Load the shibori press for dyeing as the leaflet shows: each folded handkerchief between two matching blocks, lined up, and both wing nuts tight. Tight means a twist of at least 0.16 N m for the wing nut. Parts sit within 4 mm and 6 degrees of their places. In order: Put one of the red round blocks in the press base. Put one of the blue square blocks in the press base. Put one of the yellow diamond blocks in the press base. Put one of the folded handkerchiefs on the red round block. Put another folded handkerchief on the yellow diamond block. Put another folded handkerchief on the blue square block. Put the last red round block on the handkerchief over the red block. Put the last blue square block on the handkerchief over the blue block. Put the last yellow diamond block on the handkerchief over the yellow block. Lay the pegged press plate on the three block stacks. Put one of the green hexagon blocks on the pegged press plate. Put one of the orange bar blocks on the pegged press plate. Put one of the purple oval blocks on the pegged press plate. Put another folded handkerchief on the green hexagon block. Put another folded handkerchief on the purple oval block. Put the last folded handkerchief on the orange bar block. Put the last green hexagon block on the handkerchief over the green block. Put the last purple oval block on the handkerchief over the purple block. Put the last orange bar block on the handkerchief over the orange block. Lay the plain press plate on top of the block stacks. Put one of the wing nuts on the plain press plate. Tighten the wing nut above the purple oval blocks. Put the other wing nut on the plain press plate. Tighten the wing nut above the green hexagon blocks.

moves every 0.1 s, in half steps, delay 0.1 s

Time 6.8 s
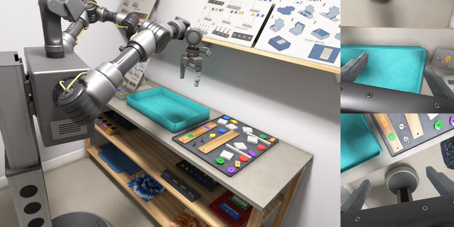C526 R532593536500600500552500415110e488535488 L454608612500600500448500585110e393528609

hold
R500494500 L500494500
R500482500e500484500 L500482500e500484500
R501472498e503470499 L500472500e500472500
R499472497e503470499 L499472497e499470502
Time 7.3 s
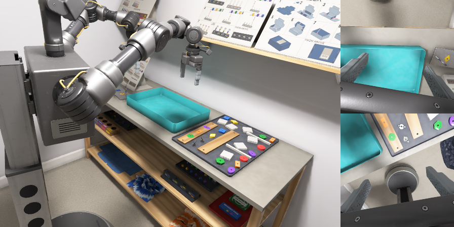C526 R532590536500600500552500415110e488534488 L454605612500600500448500585110e392526608

R499486497e502486501 L499486497
Re500496500
hold
hold
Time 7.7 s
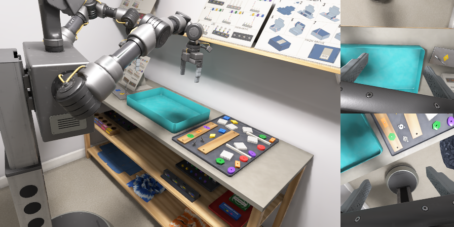C526 R532588536500600500552500415110e488530488 L454603612500600500448500585110e393523609

R500498500
hold
B503500495
B510500484
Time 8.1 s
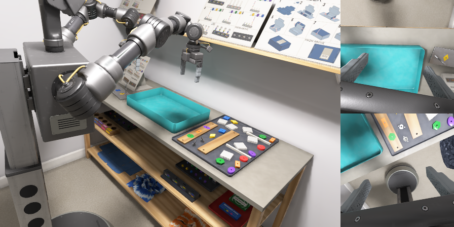C526 R532587536500600500552500415110e488530488 L454603612500600500448500585110e393523609

B518500470
R510506498 L511502500 B526499457
L512502498 B533498445
B538498437
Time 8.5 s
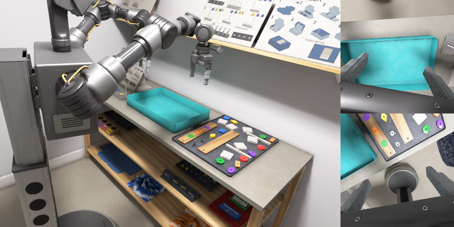C526 R545587525500600500543500410110e496530484 L475603609500600500457500590110e410523611

R504502495 L504500495 B543497431
B545497427
B546497425
B546497426
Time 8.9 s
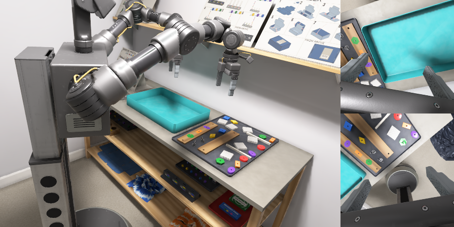C526 R571588499500600500523500403110e513530469 L520603595500600500477500597110e455523612

R499498497 L501498498 B544497428
B540497435
B535498444
B529498454
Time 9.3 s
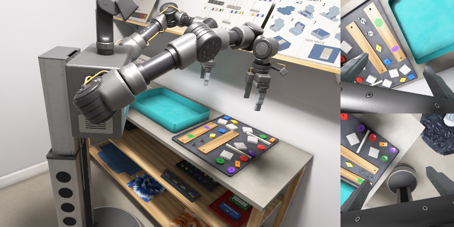C526 R591588468499600500502500400110e527529451 L562603573500600500498500600110e502523602

R494496504 B521499466
L494498504 B513499479
B505499491
R493496506 L491498505 B501499491
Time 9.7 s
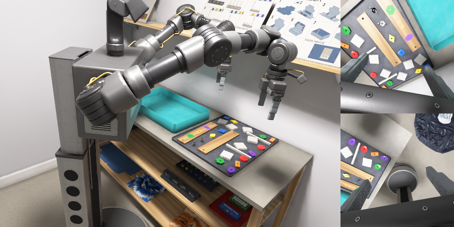C526 R598588454499600500494500400110e534530441 L577603561500600500506500600110e524523594

B499499481
B499499466
R504502491 B500499454
L506500490 B500499445
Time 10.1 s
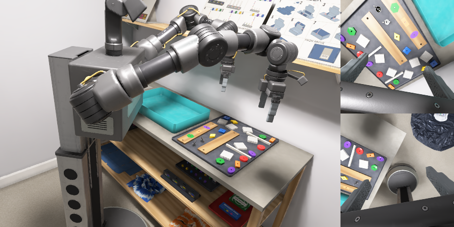C526 R594587445500600500487500401110e531530436 L581603553500600500513500599110e530523590

R501502492 B500499436
R496498498 L498498499 B500499429
B500499426
B499499424
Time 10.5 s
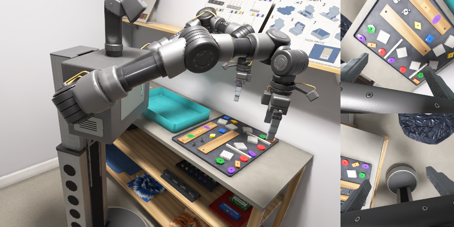C526 R585588414500600500468500405110e522530419 L593603523500600500532500595110e549523571

L499500497 B499499424
B500499424
B500499430
B499499439
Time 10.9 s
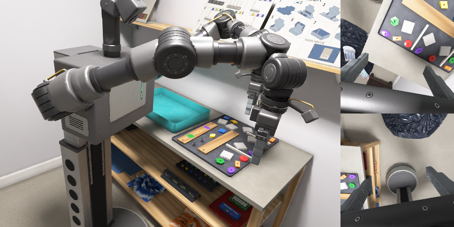C526 R566588383500600500447500415110e506529403 L599603487500600500553500585110e567523544

B499499447
B500499457
B500499470
R503500503 L501500503 B499499483
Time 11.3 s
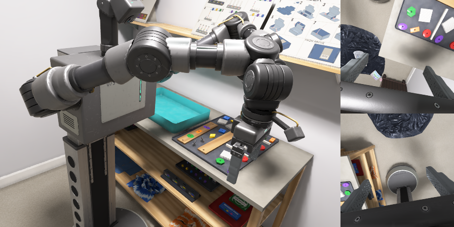C526 R551587366500600500435500424110e493530393 L598603464500600500565500576110e576523522

L502500505
R502498505
hold
R500500500
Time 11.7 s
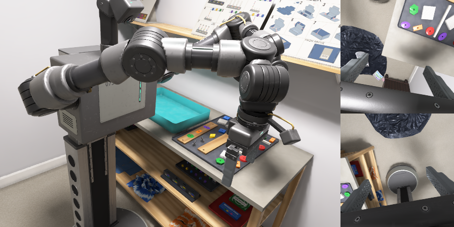C526 R549587365500600500434500425110e490530392 L598603462500600500566500575110e577523519

hold
hold
hold
hold
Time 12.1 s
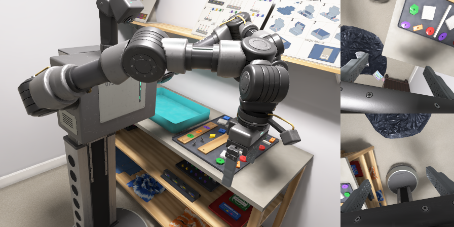C526 R549588364500600500434500425110e490530392 L598603461500600500566500575110e577523519

R480506496e479484467 L509510515 B500500500
R457514489e448466422 L520524530500502500500
R432518482500498500500e414458384 L530538547
R413520481500494500500e395458378 L537546561500504500460
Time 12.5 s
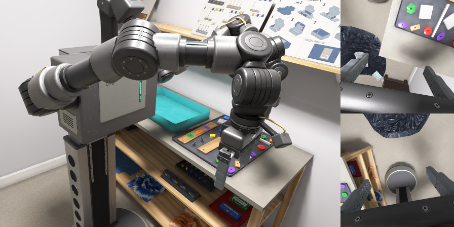C526 R543590363500600500434500425110e485526385 L601606466500600500567500574110e578524521

R397522481499494497500e382458392 L545556575500506500460
R387526485500494500500e379460415 L550562584500506500460
R378532490502492501500e383476423 L555568590501508498460
R375536493502492501500e388494425 L559568592501508498468e515560558
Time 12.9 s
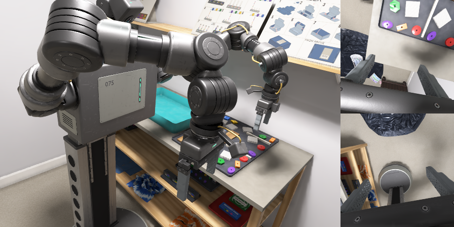C526 R521595359500600499437500422110e461518362 L611619482499600500570501572079e581532532

R373538497502492501500e392508431 L558568589501508498500
R372538501501492503500e395512441 L557570591500508500500e511568550
R377538509501492503500e405516454 L558570589500510500500e508566542
R387536516501494503500e412518461 L557570591501510498500e507564535
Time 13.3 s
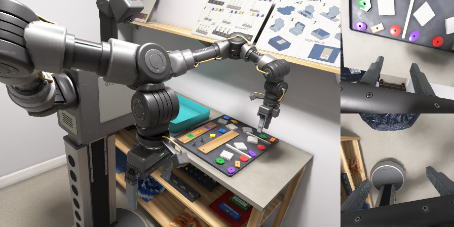C526 R495603359501600499442500419110e437518347 L624633501499600500574501567054e584545543

R407528515501496503500e431516473 L559570592501508498500e506562528
R433520509e452512484 L559570592499508497500e508562518
R464512504501498503500 L557566587499506497500e508558506
L555562581501504498500e510552491
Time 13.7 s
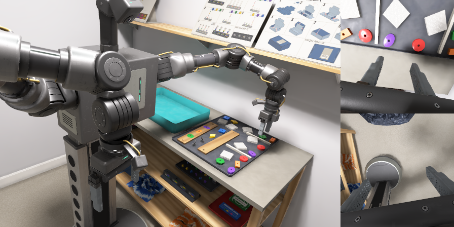C526 R477608362501600500444500417110e421521341 L636648521499600500578501562054e585559548

L547552565501504498500e510542487
L531536545e507532483
R498500499 L517518522e504522491
L506506507
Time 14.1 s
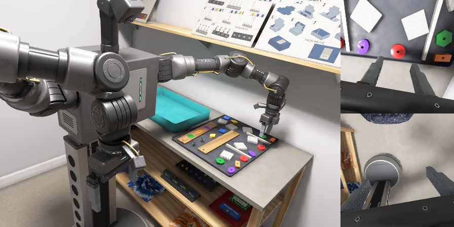C526 R477608362500600500444500417110e420522341 L644658533499600500580501560054e587568546

hold
hold
hold
L501516498
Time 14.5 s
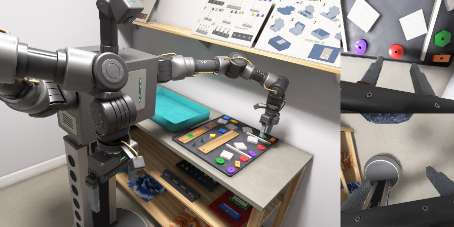C526 R476609362500600500444500417110e420522341 L645659534500600500580500560054e587569546

L501534498
L500556496
L500570496
L500568496
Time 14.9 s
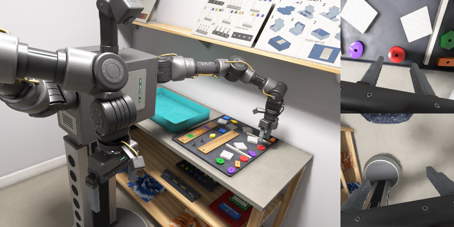C526 R476609362500600500444500417110e420522341 L645667533500600500580500560054e588573544

L501554498
L500538500
L498524499
hold
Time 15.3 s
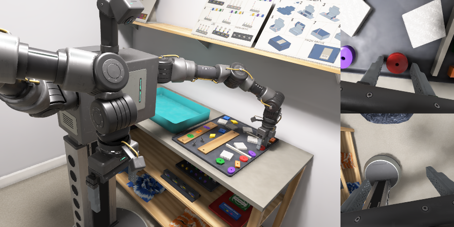C526 R477609362500600500444500417110e420522341 L645678533500600500580500560054e589581541

L500502500
hold
L500500500500500500481
hold
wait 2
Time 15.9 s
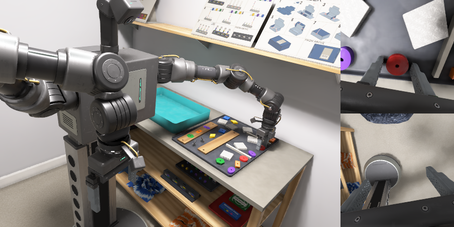C526 R477609362500600500444500417110e420522341 L645679533500600500580500560053e589582541

hold
hold
L500500500500500500493
L500500500500500500504
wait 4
L499478502
L494456504
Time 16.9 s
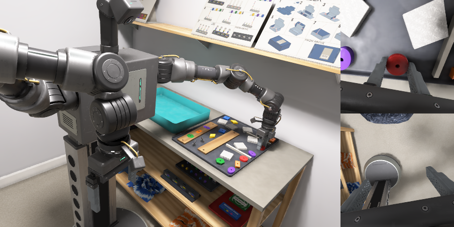C526 R476609362500600500444500417110e420522341 L645679533500600500580500560041e589582540

L476446520
L451448545500502500500
L424464568500506500500
L404484584499510502500
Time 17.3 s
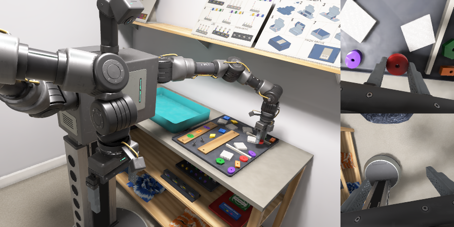C526 R477609361500600500444500417110e420522341 L640669537501600500580499560041e585575552

L395496591499512502500
L395500591499514502500
L395500591499516502500
L396502589499518502500e398520594
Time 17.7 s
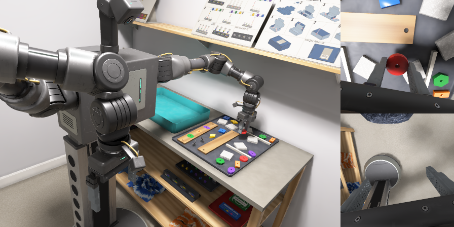C526 R477609362500600500444500417110e420522341 L619667556501600500585500553041e568576580

L396500589500518500500e398500583
L395496591500518500500e396478573
Re500498500 L398480589500518500500e394454562
L402462585500518500500e397434548
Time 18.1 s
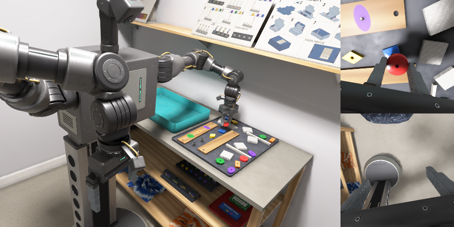C526 R477609362500600500444500417110e420522341 L597667575500600500591500541041e546577599

L406442580502518501500e400420536
L412430576499516502500e402426526
L411432578499514502500
L409446577500512500500
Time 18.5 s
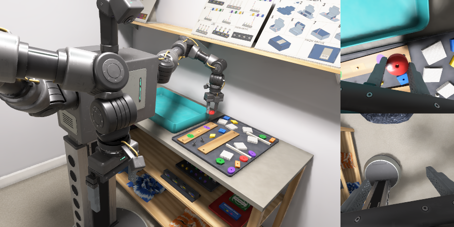C526 R477609362500600500444500417110e420521341 L577655593500600500596500529041e523561607

L408464581500508500500
L412482576
L432494558
L455498540e457498499
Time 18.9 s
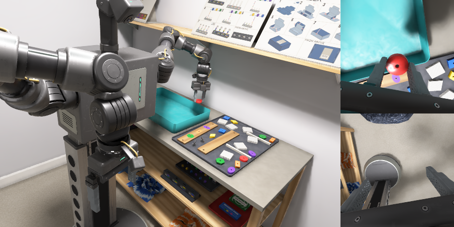C526 R476609362500600500444500417110e421521341 L558647609501600500597500523041e502553609

L479500519
hold
L499500502
hold
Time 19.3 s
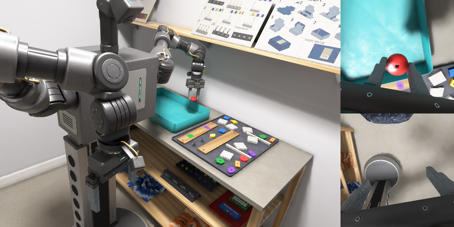C526 R476609362500600500444500417110e420522341 L552647615500600500597500523041e496552609

hold
hold
B497500502
B490500506
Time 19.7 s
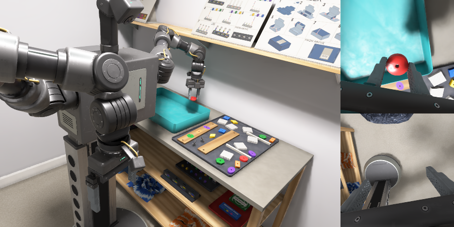C526 R477609362500600500444500417110e420522341 L552647615500600500597500523041e496552609

L497500501 B479500513
B468500519
B458499525
B449499531
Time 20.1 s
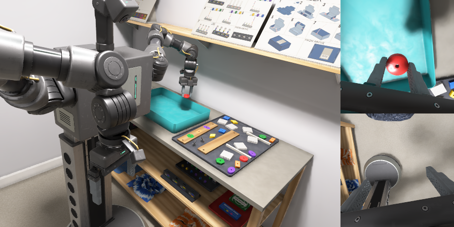C526 R474609370500600500448500414110e419522346 L538647626500600500596500528041e485552617

R497498503 L494500504 B443498535
R500500500 B437498539
B435498540
B433498541
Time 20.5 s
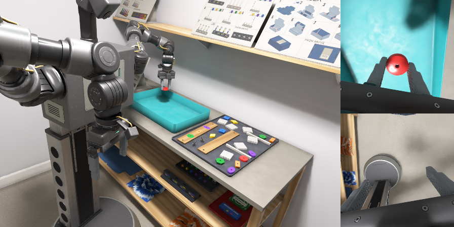C526 R466609390500600500458500409110e415522359 L500647652500600500592500538041e451552636

B433497543
B436497541
B441498536
B447498531
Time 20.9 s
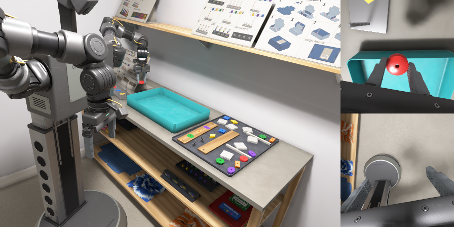C526 R455608412500600500470500405110e408522374 L456647676500600500587500549041e409552653

B456499527
B464499522
L506498496 B475499515
R503502497 L505498498 B488500508
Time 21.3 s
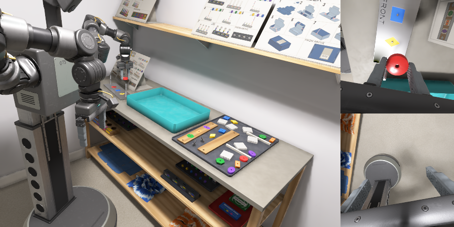C526 R446608424500600500477500403110e401522384 L427647688501600500583500556041e379552662

hold
hold
R503502497
hold
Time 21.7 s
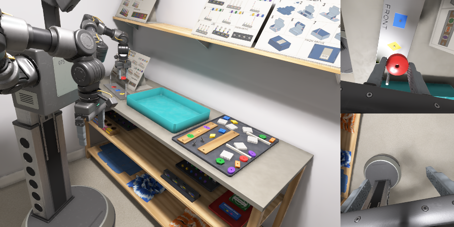C526 R445609425500600500477500403110e400522386 L426647688500600500583500556041e375552663

hold
hold
hold
hold
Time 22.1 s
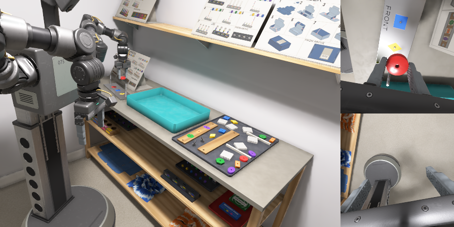C526 R445608425500600500478500403110e400522386 L425647689500600500583500556041e375552663

hold
hold
L485500520
L469500543
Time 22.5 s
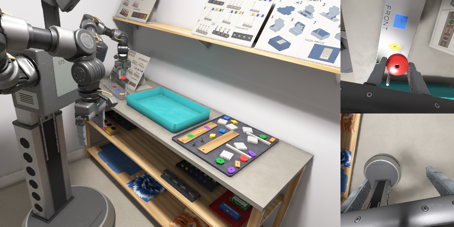C526 R445609425500600500478500403110e400522386 L425647689500600500583500556041e375552663

L448500572
L431498593
L422498604
L425500601
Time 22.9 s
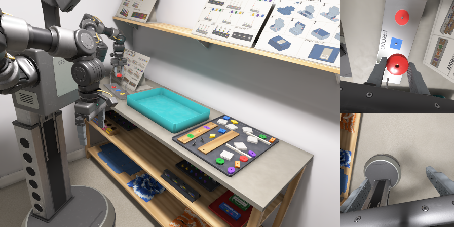C526 R445609425500600500478500403110e400522386 L413647705500600499583500556041e375552663

L443500580
L462498554
L482498527
L492498508
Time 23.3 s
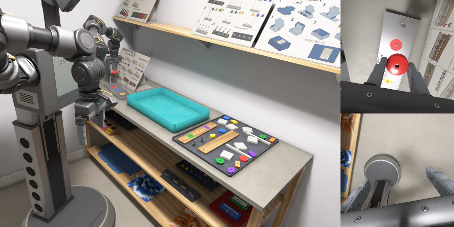C526 R445609425500600500478500403110e400522386 L402647720500600500583500556041e380553666

hold
hold
hold
hold
L501522498
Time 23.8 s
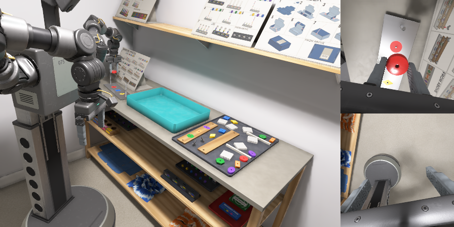C526 R445609425500600500478500403110e400522386 L401647720500600500583500556041e381553666

L499546497
L500574496
L500592496502502501500
L502598496
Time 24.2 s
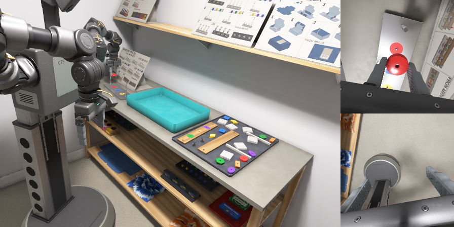C526 R445609425500600500478500403110e400522386 L401656720500600500583500556041e381559667

L500588496
L499562497
L501536498
L498520499
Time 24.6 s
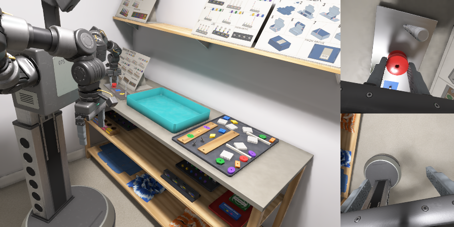C526 R445609425500600500478500403110e400522386 L401674719500600500583500556041e382572669

L500514500
L500508500
hold
hold
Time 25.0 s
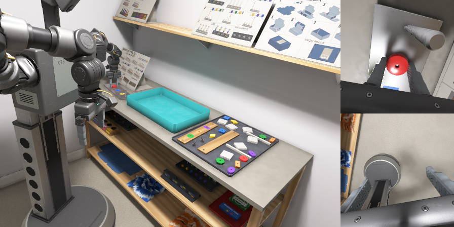C526 R445609425500600500478500403110e400522386 L401677719500600501583500556041e383574669

hold
hold
L500502500500500500511
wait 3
L500488500
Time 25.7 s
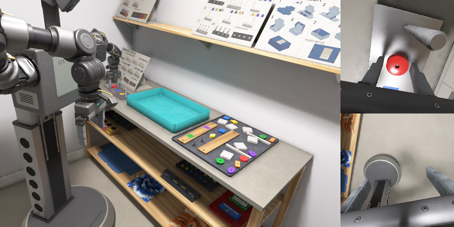C526 R445609425500600500478500403110e400522386 L401677719500600500583500556052e383574669

L500470500
L507456494
L520452482e485468494
L543454464
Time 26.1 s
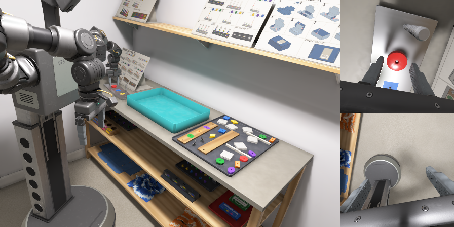C526 R445609425500600500478500403110e400522386 L402672719500600501583500556052e382570668

L573456446498498499500
L591460432498494499497
L601460425500492500500
L604466422500492500500
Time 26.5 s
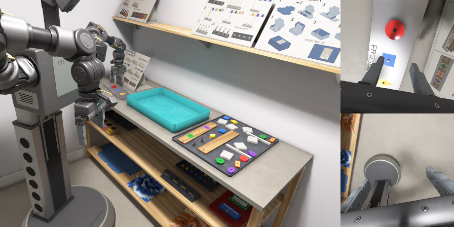C526 R445609425500600500478500403110e400522386 L416663708500600500582500557052e380563667

L607472421497490501500e537500511
L608482424498488499500e555504514
L611492425498488499500e572492515
L611500425498488499500
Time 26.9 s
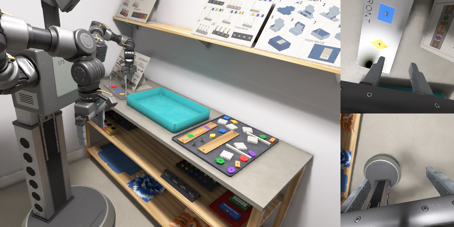C526 R445609425500600500478500403110e400522386 L438656692500600501577500563049e387562669

L611502425498486499500e590502512
L611502427500486500500e601504507
L609502426500486500500
L611500425498486499500e603514497
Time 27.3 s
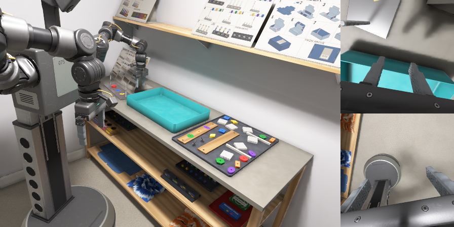C526 R445609425500600500478500403110e400522386 L462656676500600501571500571049e407561671

L611502425498484499500e605526492
L610502424500484500500e608542486
L614500424500486500500e611548479
L593500439500488500500
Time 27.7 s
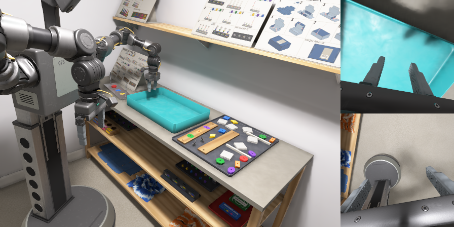C526 R445609425500600500478500403110e400522386 L485657660500600500562500578049e429567670

L558502459500492500500
L537498474501496498500
L527498481501496498500
L527500481500496500500
